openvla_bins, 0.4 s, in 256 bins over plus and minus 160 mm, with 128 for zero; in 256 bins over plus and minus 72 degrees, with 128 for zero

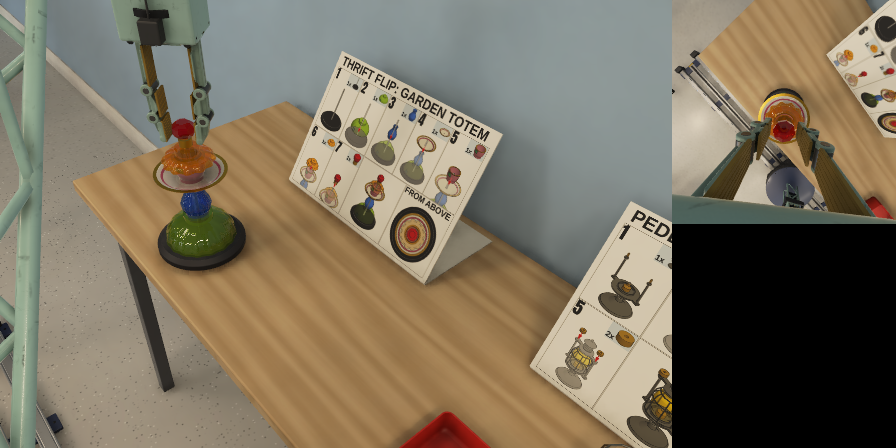R -261 -166 1046, -1 77 64, 99 9 -10, 50. Base. Camera 807, 1 -77 -64

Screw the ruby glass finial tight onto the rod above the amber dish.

128 128 128 128 128 128 0 128 128 128
